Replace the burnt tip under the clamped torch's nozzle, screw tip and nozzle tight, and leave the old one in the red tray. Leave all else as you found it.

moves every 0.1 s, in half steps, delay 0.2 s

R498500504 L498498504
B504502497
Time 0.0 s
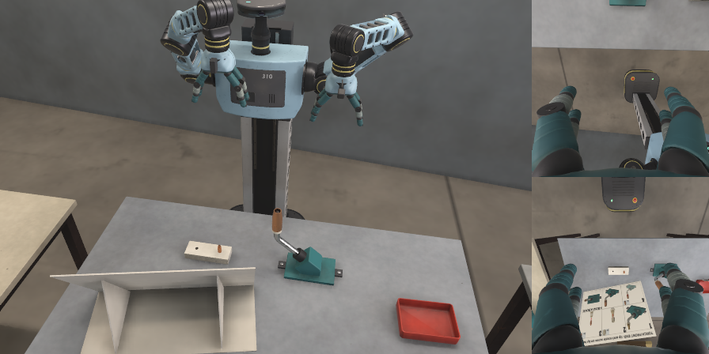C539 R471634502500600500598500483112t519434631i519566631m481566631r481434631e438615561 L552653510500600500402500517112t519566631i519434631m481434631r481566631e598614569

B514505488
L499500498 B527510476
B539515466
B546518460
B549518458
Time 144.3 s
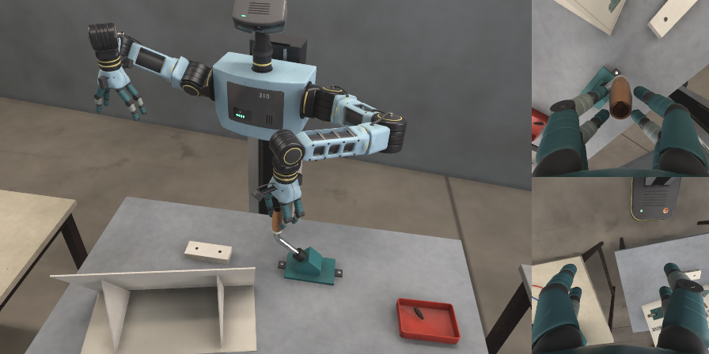C539 R394659528500600500593500464112t519434631i519566631m481566631r481434631e379639595 L513693451500600500439500579033t519525631i519475631m481476631r481524631e581649484

L479498505500348500500e482488495
L478498501500348500500e479486495
L479498495500350500500e477486494
L481498491500350500500e477488494
L485498486500350500500e478488496
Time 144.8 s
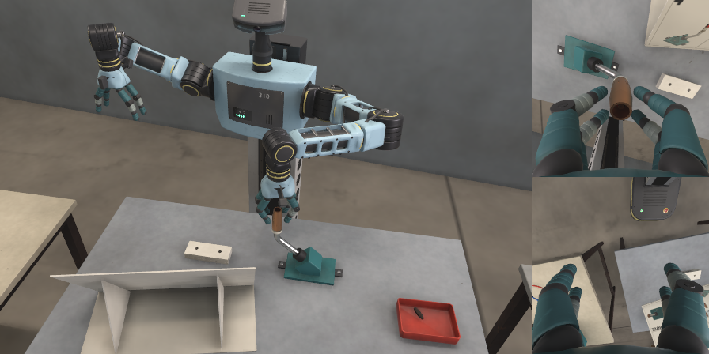C539 R393659528500600500593500464112t519434631i519566631m481566631r481434631e379639595 L508693452500600500402500479033t519525631i519475631m481476631r481524631e578646484

L490498482500348500500e480488497
L493498480500348500500e482486498
L498498480500348500500
L502498479500348500500
L508498480500348500500
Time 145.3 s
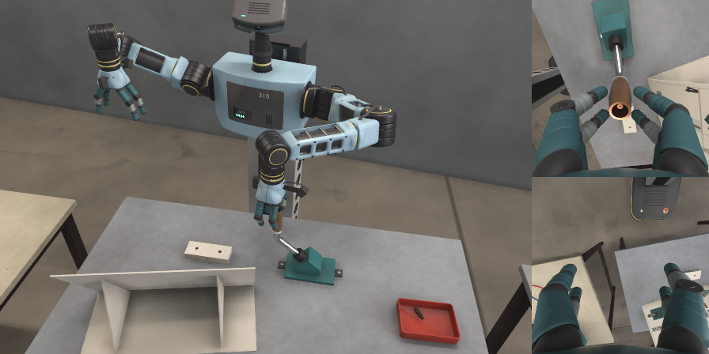C539 R393659528500600500593500464112t519434631i519566631m481566631r481434631e379639595 L505693449500600500476500403033t519525631i519475631m481476631r481524631e573643483

L515500482500348500500
L518500485500350500500
L521498488500350500500e507488507
L521498492500358500500t500495500i500506500m500505500r500495500e509486509
L518498497500398500500
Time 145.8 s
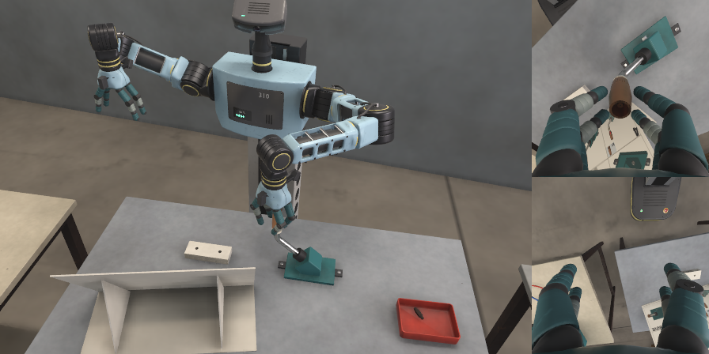C539 R393659528500600500593500464112t519434631i519566631m481566631r481434631e379639595 L506693445500600500577500436033t519525631i519475631m481476631r481524631e573642483

L510498500500446500500m500505500r500495500
Lt500495500i500505500m500504500r500496500
Lt500490496i500518493m500516494r500484494
Lt499476489i500537479m500535480r500465480
Lt499468481i500546465m500542468r500458468
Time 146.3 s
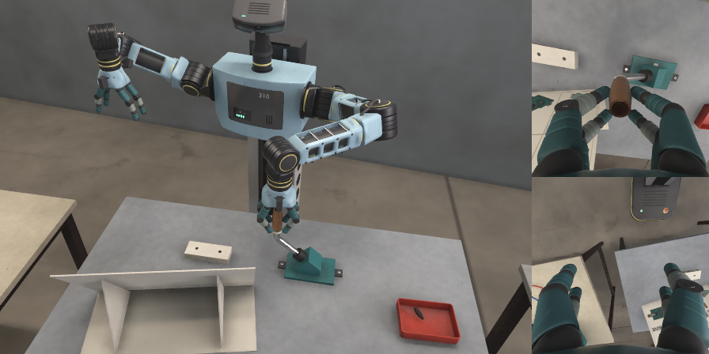C539 R393659529500600500593500464112t519434631i519566631m481566631r481434631e379639595 L509693443500600500600500499024t519520631i519480632m481481631r481519631e574640484

Lt500473485i500541472m500527480r500473480
Lt500474487i500539475m500524484r500476484
Lt500476489i500537478m500521487r500479487
Lt500478490i500536480m500520488r500480488
Lt500479491i500534481m500519489r500481489
Lt500480491i500533482m500517490r500483490
Lt500481492i500531484m500516491r500484491
L497498502500526500500t500482493i500529486m500514493r500486493
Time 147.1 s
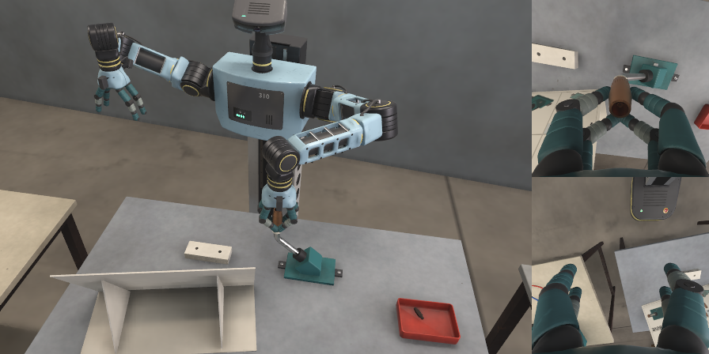C539 R394659528500600500593500464112t519434631i519566631m481566631r481434631e379639595 L509693443500600500600500498019t519518630i519482631m481495626r481505626e574640484

L491498504500574500500t500483493i500528486m500513493r500487493
L484498509500618500500t500483494i500527488m500512494r500488494
L482498513500642500500t500484494i500526488m500511494r500489494
L483498517498650501500t500485495i500525489m500510495r500490495
L486498522498652501500i499524489m500509495r500491495e495506496
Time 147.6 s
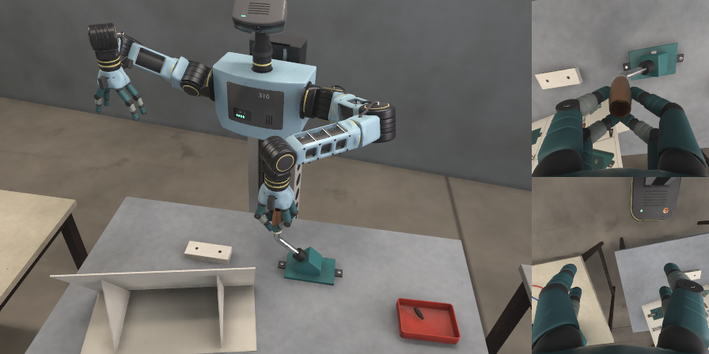C539 R393659528500600500593500464112t519434631i519566631m481566631r481434631e379639595 L507693444500600500589500455020t519518630i519482631m481494627r481505627e573641484

L493498525498652501500t500486495i499523490m500508496r500492496
L497498527500652500500t500487495i499522491r500493496
L504500527500652500500t500488496i499521492m500506497r500494497
L508498526500652500500i499520492
L513498522498650501500i499520492e513510501
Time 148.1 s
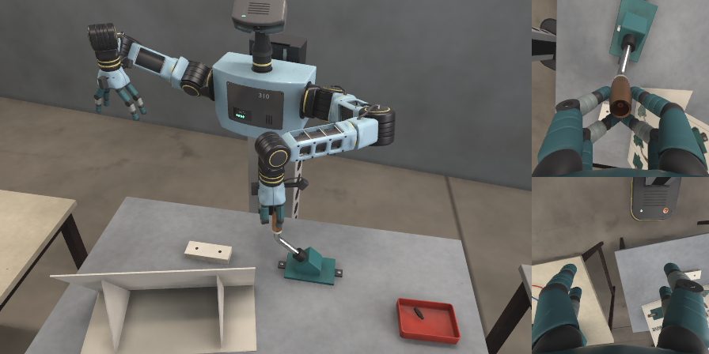C539 R393659528500600500593500464112t519434631i519566631m481566631r481434631e379639595 L504693448500600500499500400020t519518630i519482631m481494627r481506627e573643483

L517500520500650500500t500488496i499520492m500505498r500495498e517510503
L522498517500650500500i499519493e518508505
L524498513500652500500t500489496i499519493e521512505
L526498506500652500500i499518493m500504498r500496498e521512505
L526500502498652501500i499518493e518512505
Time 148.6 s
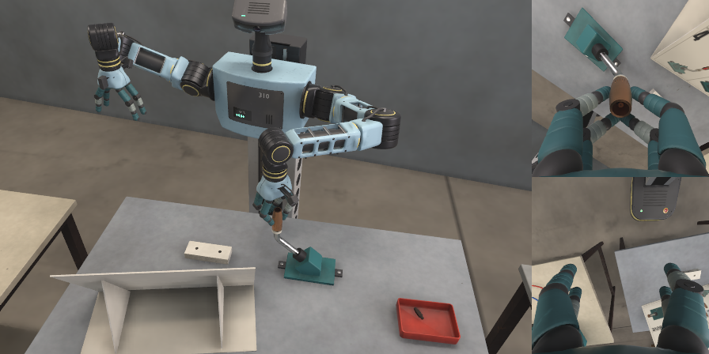C539 R393659528500600500593500464112t519434631i519566631m481566631r481434631e379639595 L507693452500600500410500457020t519518631i519482631m481494627r481506627e576646483

L527500496498652501500t500490497i499517494
L523498491500652500500i499517494m500503499r500497499
L521498485500652500500i499517494
L516500481500652500500i499516494
L512500479498652501500t500490497i499515494m500502499r500498499e498508497
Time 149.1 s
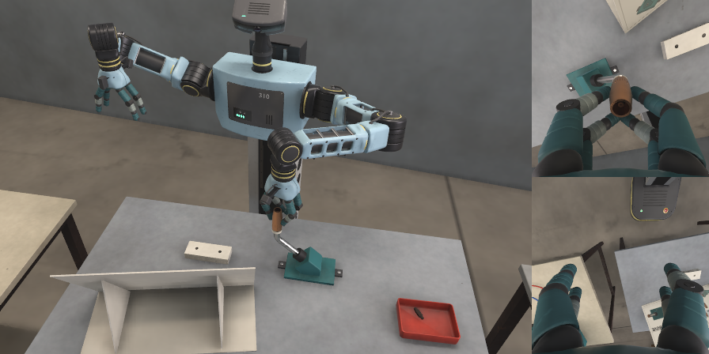C539 R394659528500600500593500464112t519434631i519566631m481566631r481434631e379639595 L512693452500600500423500563021t519519631i519482631m481494627r481506627e581648484

L507500478498650501500t500491497i499514495e492502496
L503498483498624501500t500495499i500507498m500501500r500499500
L500498490500576500500t499500500i500501500m500501500r500499500
L500498497500534500500t500502500i500498500m500498500r500502500
Lt500504500i500496500m500496500r500504500
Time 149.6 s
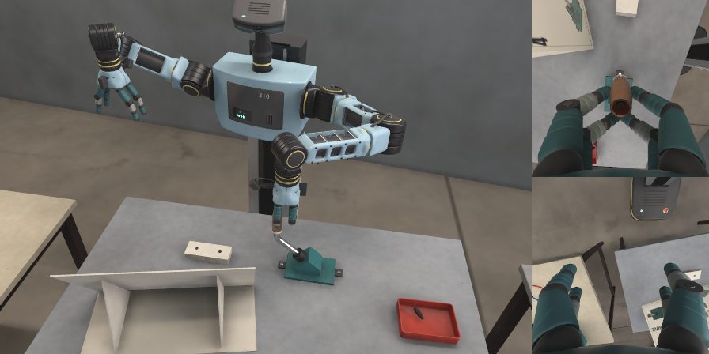C539 R393659528500600500593500464112t519434631i519566631m481566631r481434631e379639595 L514693447500600500516500599021t519519631i519481632m481493628r481507628e581650484

Lt500506499i500494499m500489501r500511501
Lt500505500m500487502r500513502
Lt500501500i500498500m500488503r500512503
Lm500492502r500508502
L502500506500472500500
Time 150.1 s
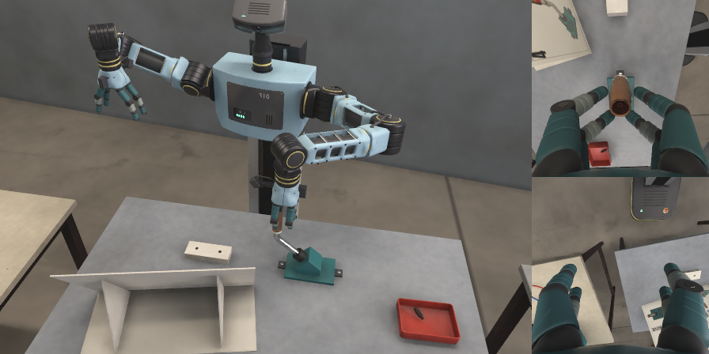C539 R394659528500600500593500464112t519434631i519566631m481566631r481434631e379639595 L514693447500600500524500597034t519525631i519475631m481483629r481517629e580650484

L502500513500426500500m500497501r500503501
L501500522500382500500
L497498524500358500500
L493498525500350500500e498490501
L488498521500348500500e496486501
